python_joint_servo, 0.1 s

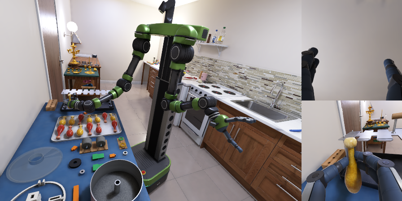R joints -10 21 55 85 59 21, 639 -357 134, 2 -99 -11, -100 -2 -4, 9, tips 0 -13 144, 12 11 146, -12 16 146. L joints 78 -8 131 1 -69 -1, 192 731 341, 22 97 8, 2 7 -100, 126, tips 0 75 145, 12 -74 147, -12 -74 147. Torso joints 674. Base. Camera 864 795 652, -65 -66 -39, -75 65 15
right.servo_j([-0.173, 0.358, 0.962, 1.490, 1.026, 0.359])
right.gripper.move(0.009)
right.move_thumb(0.000, -0.013, 0.144)
right.move_index(0.012, 0.011, 0.146)
right.move_middle(-0.012, 0.016, 0.146)
left.servo_j([1.365, -0.138, 2.286, 0.014, -1.197, -0.012])
left.gripper.move(0.126)
left.move_thumb(0.000, 0.075, 0.145)
left.move_index(0.012, -0.074, 0.147)
left.move_middle(-0.012, -0.074, 0.147)
torso.move(0.674)
base.move(0.000, 0.000, 0.000)

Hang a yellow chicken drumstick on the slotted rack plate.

right.servo_j([-0.091, 0.360, 0.868, 1.315, 0.954, 0.430])
right.gripper.move(0.000)
right.move_thumb(0.000, 0.005, 0.136)
right.move_index(0.012, -0.006, 0.137)
right.move_middle(-0.012, -0.006, 0.136)
left.servo_j([1.366, -0.138, 2.286, 0.015, -1.197, -0.012])
base.move(0.000, 0.000, -0.001)
